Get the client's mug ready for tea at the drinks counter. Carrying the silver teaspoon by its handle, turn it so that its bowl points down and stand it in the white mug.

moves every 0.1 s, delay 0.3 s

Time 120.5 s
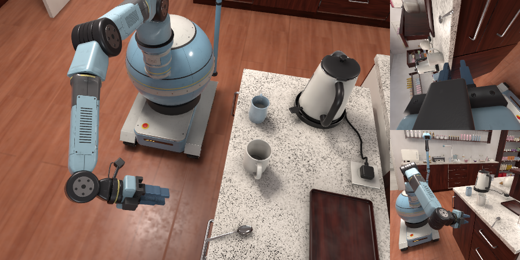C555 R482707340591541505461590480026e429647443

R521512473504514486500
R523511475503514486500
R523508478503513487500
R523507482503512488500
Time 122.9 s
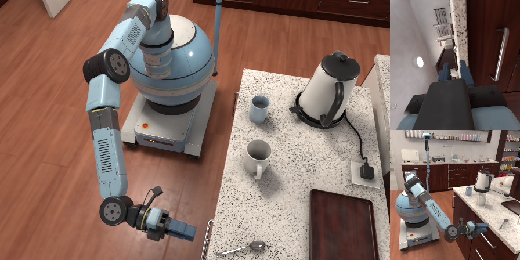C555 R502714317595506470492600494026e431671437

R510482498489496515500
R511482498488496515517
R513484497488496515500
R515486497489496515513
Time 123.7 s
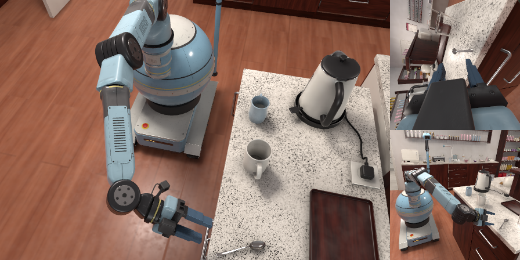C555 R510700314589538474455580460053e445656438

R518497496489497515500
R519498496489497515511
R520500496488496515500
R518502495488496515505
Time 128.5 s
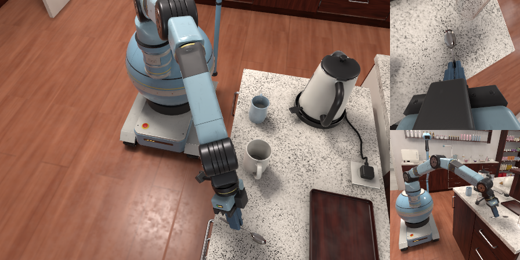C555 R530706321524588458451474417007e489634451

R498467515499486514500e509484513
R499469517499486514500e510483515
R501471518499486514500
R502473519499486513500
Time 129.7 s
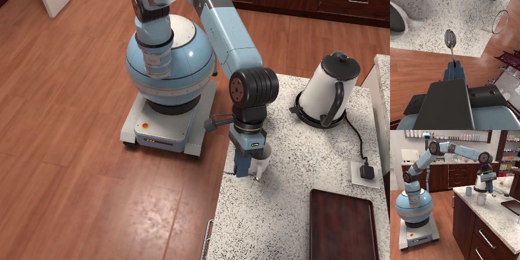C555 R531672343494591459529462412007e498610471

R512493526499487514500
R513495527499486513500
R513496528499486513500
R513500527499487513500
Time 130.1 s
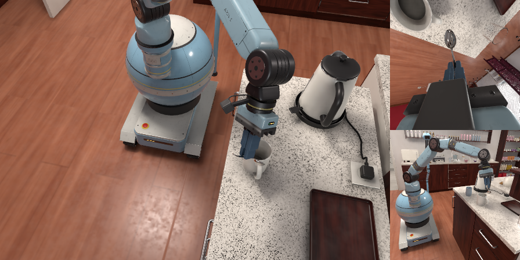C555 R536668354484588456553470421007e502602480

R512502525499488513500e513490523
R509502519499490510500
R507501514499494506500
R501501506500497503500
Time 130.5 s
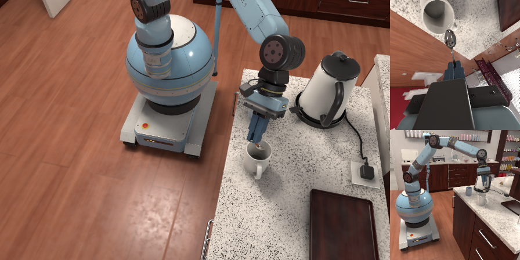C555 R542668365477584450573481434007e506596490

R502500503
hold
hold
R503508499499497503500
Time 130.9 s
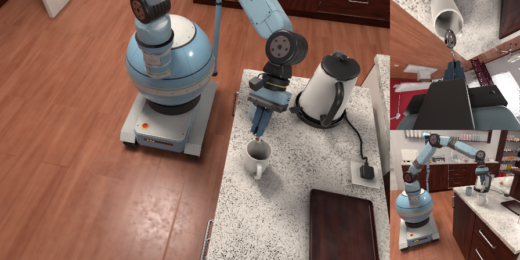C555 R544669370475581448580487441007e509594496

R506519499499494506500
R509529499499491509500
R509531499499489510500
R509533500499491509500
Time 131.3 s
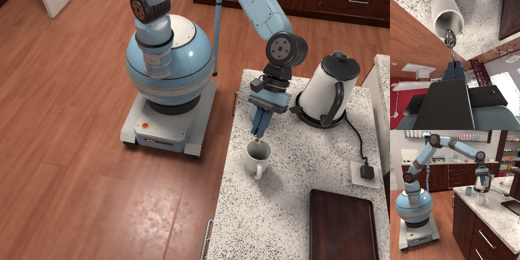C555 R545672369474580447582489443007e510594496

R506531500499494506500
R503527500499496503500
R501521500
R500513501
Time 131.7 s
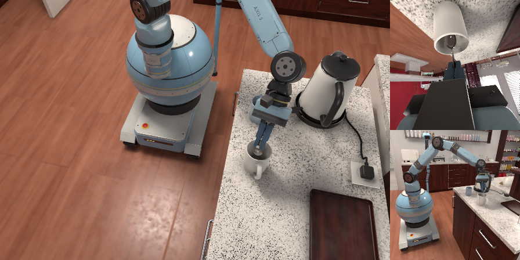C555 R548686369471576442589500455007e516599494

R500508501
R500503501
hold
hold
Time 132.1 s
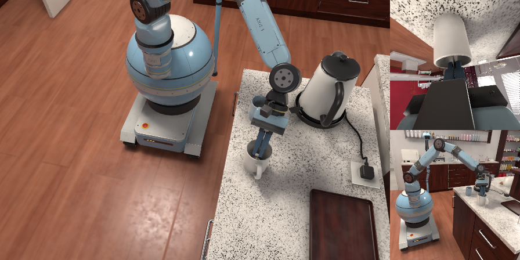C555 R549694369471575441590501457007e519603493

hold
R500499500500500500509
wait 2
R500498501
R502492504
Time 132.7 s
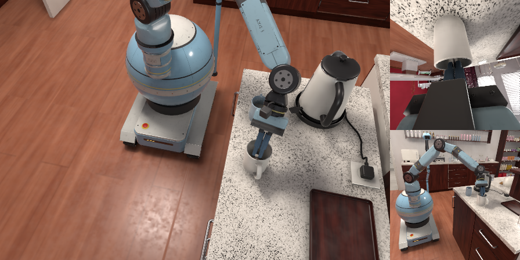C555 R549695369471575441590501457007e519603492

R504482509
R508471516503500499518e494487512
R511463523507500497500
R513460528511500495533
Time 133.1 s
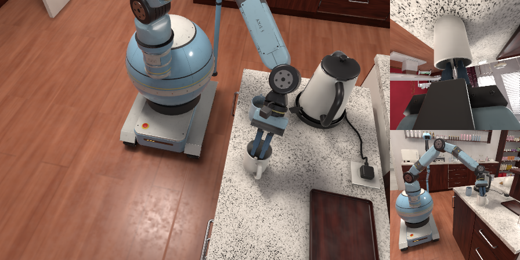C555 R549694369471575441590501457016e519602493

R513461530513501494500
R513467527513500494518
R510475521510500495500
R506485512506500497500
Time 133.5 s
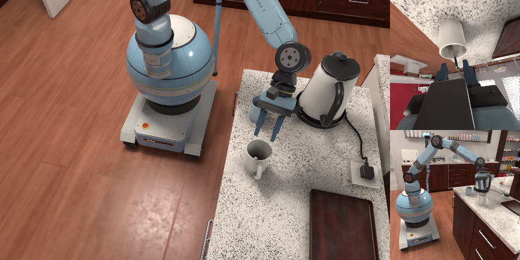C555 R553681378475582448590501457042e513595498

R503494506
hold
hold
hold
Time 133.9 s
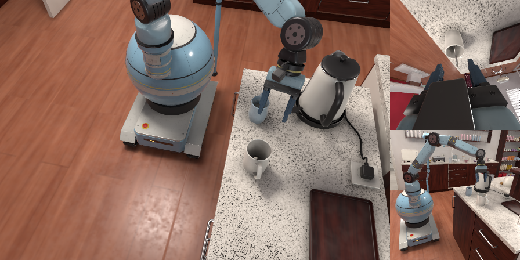C555 R558670387480590460590501457060e508591499

hold
hold
R499499500
hold
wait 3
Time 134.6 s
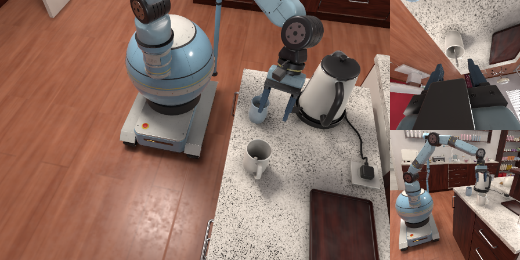C555 R558670387481590461590501457060e508591499

hold
hold
hold
hold
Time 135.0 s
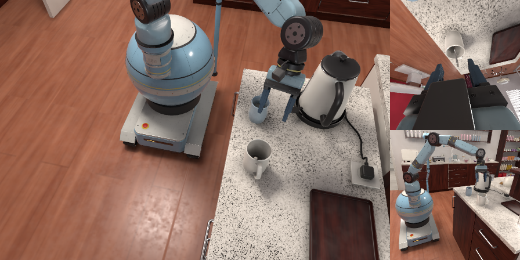C555 R558670387481590461590501457060e507591499

hold
hold
hold
hold
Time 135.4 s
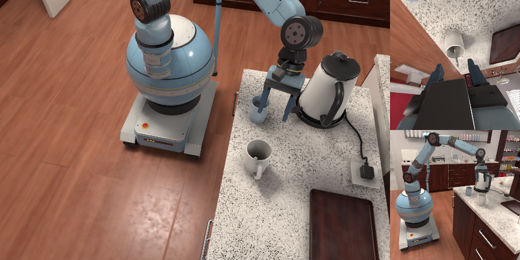C555 R558670387481590461590501457060e507591499

done
